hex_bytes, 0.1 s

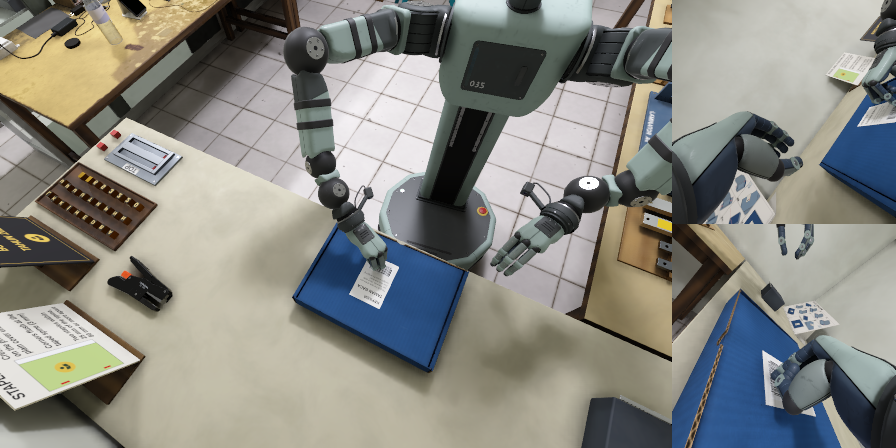R 56 749 302, 22 93 -30, 55 -37 -75, 0, tips 18 37 68, 15 39 104, 5 36 62, -8 34 56. L 276 622 248, -53 74 -41, 59 67 44, 16, tips 13 -25 104, 18 -54 105, 3 -54 105, -11 -54 102. Base. Camera 1606, -6 87 48, 100 6 0

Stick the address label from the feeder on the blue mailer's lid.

800800800800800800FFF800800800800800800800800800800800800800800800800800800CB3800800800800800800800800800800800800800800800
